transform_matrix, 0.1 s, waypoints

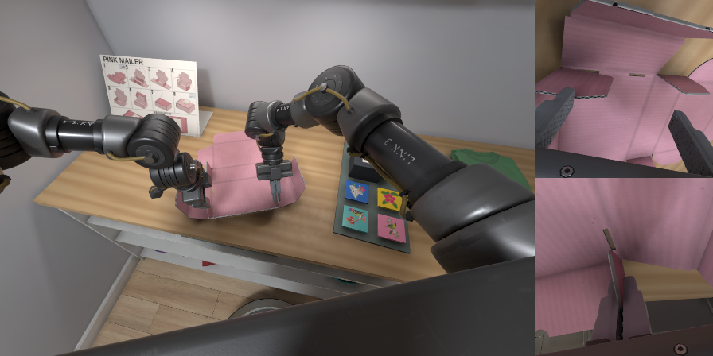R 481 -107 50, -59 1 -81, -1 -100 0, 2. L 513 117 108, 37 -9 -92, 93 1 37, 94. Head -10 53. Camera 121 -13 648, 59 -10 -80, -17 -98 0
right matrix: 0.809 -0.011 -0.587 0.481 -0.007 -1.000 0.008 -0.107 -0.587 -0.003 -0.809 0.050; gripper: 0.002
left matrix: 0.026 0.928 0.371 0.513 0.996 0.007 -0.089 0.117 -0.085 0.372 -0.924 0.108; gripper: 0.094
head: -0.174 0.924

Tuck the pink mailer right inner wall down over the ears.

right matrix: 0.810 -0.008 -0.586 0.481 -0.002 -1.000 0.011 -0.106 -0.586 -0.008 -0.810 0.048; gripper: 0.025
left matrix: 0.026 0.928 0.372 0.513 0.996 0.007 -0.088 0.118 -0.084 0.373 -0.924 0.101; gripper: 0.095
head: -0.168 0.924
